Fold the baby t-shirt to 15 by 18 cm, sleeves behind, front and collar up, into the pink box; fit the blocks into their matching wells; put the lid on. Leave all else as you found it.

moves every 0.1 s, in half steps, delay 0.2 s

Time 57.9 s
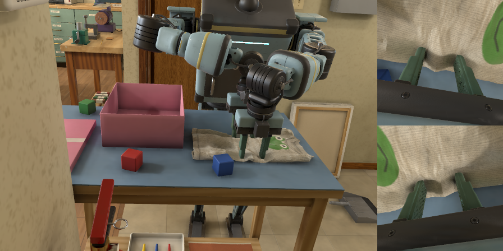C526 R547606456501600491400500495039e476539486 L548607429500600508600500505039e600552482

R506506499 L506504499
R506506501500500500495 L506504499500500500494
R508506502 L508504500
R508506502500500500495 L508504500500500498495
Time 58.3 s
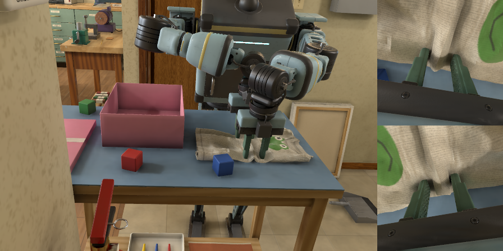C526 R548606456501600491400500495029e477539486 L550607429499600508600500505029e601552482

R506506499 L508504500e504494499
R506506499500500500494 L506504499500500500495
R506506499 L508504500
R506506501500500500495 L508504500500500500494
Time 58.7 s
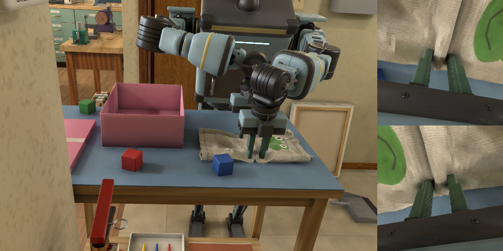C526 R550606456501600491400500495019e478539486 L551607429500600508600500505019e603552482

R506506501 L508504500
R506506501502500500495 L506504499502500498495
R508506500 L506504499
R508506500 L506504499500500500500
